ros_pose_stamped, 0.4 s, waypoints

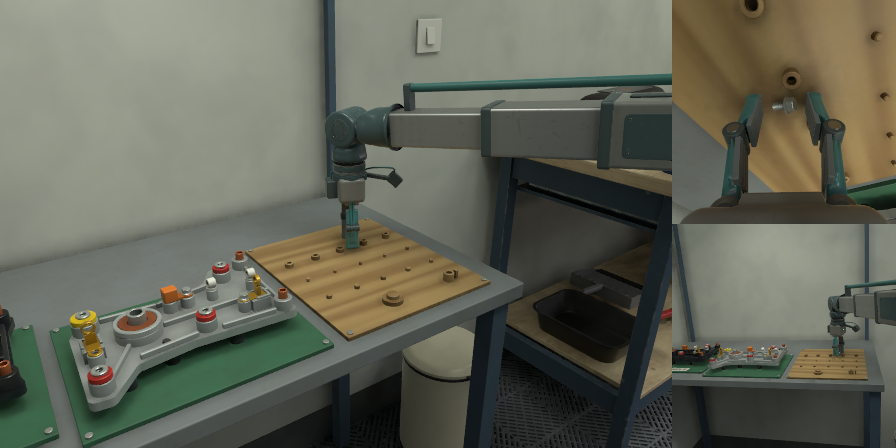R 350 -691 17, 0 1 -100, 41 91 1, 41. Base. Camera 916 139 464, -50 -78 -38, -84 55 -1
pose: {position: {x: 0.3500, y: -0.6910, z: 0.0167}, orientation: {x: -0.212, y: -0.977, z: -0.003, w: 0.002}}
gripper: {position: 0.0414}
base: {forward: 0.0000, left: 0.0000, turn_left: 0.000}

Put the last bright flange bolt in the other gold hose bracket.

pose: {position: {x: 0.3496, y: -0.6907, z: 0.0156}, orientation: {x: -0.213, y: -0.977, z: -0.002, w: 0.001}}
gripper: {position: 0.0013}
base: {forward: -0.0001, left: 0.0000, turn_left: 0.000}
